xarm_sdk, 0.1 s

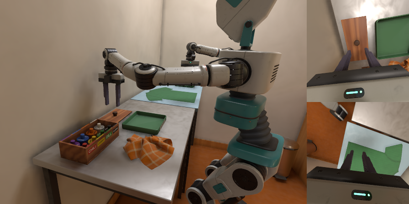R 476 -226 158, 0 0 -100, 84 54 0, 35. L 585 387 97, 0 0 -100, -92 -40 1, 56. Base. Camera -146 898 396, 62 -72 -31, -75 -66 4
right.set_servo_cartesian([475.9, -226.1, 157.7, -179.7, 0.1, 122.8])
right.set_gripper_position(234)
left.set_servo_cartesian([585.3, 387.0, 97.0, 179.7, 0.0, -66.3])
left.set_gripper_position(369)
base.move(0.0, 0.0, 0.0)

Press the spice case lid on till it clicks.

right.set_servo_cartesian([476.0, -225.8, 157.6, -179.7, 0.1, 122.8])
left.set_servo_cartesian([596.7, 367.0, 73.0, 179.9, -0.2, -66.4])
